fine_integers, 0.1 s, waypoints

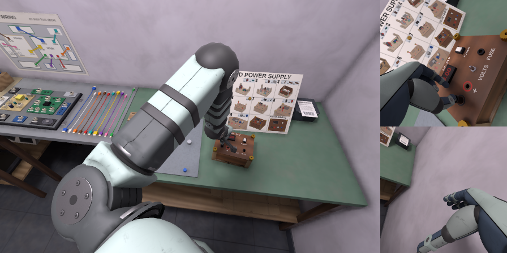R 328 -456 549, 0 0 -100, 100 0 0, 81, tips 13 -10 103, 18 89 104, 3 90 105, -11 90 102. L 526 241 106, 0 0 -100, -99 -12 0, 7, tips 12 -26 103, 13 -56 105, 5 -36 62, -8 -34 55. Base. Head 43 52. Camera 103 48 765, 45 42 -79, 69 -73 0
32843,-45573,54922,-22205,-22201,-50,8060,1253,-1035,10329,1775,8898,10428,331,8962,10528,-1055,8989,10218,52592,24081,10570,-23474,20837,42,718,1167,-2624,10291,1285,-5556,10544,525,-3648,6236,-806,-3350,5523,0,0,0,7565,9063

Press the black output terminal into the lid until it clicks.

33116,-45507,54910,-22208,-22204,-8,8060,1251,-1032,10330,1776,8896,10428,329,8961,10529,-1056,8988,10219,52226,24115,9074,-23507,20864,49,1554,1382,-1723,10593,1286,-5656,10544,473,-3704,6161,-808,-3350,5533,-5,27,2,7468,9067
